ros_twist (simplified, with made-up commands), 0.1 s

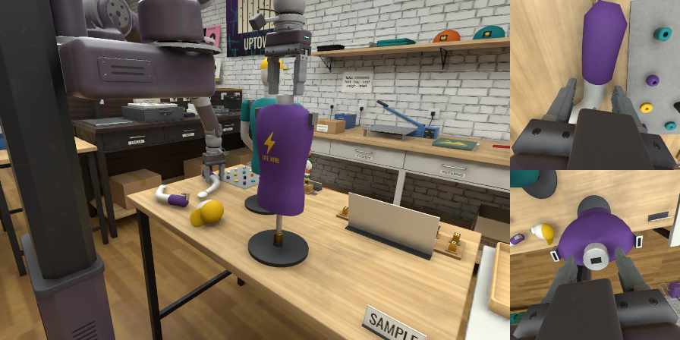R 316 -209 431, -1 0 -100, 5 -100 0, 62. L 486 329 25, -2 0 -100, 97 -24 -2, 58. Base. Camera -197 -635 441, 67 68 -30, 72 -70 2

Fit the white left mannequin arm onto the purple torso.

right_twist: {linear: {x: -0.004, y: -0.002, z: 0.007}, angular: {x: 0.00, y: 0.00, z: 0.00}}
right_gripper: {position: 0.062}
left_twist: {linear: {x: 0.002, y: 0.000, z: -0.012}, angular: {x: 0.00, y: 0.00, z: 0.00}}
left_gripper: {position: 0.058}
cmd_vel: {linear: {x: 0.000, y: 0.000}, angular: {z: 0.00}}
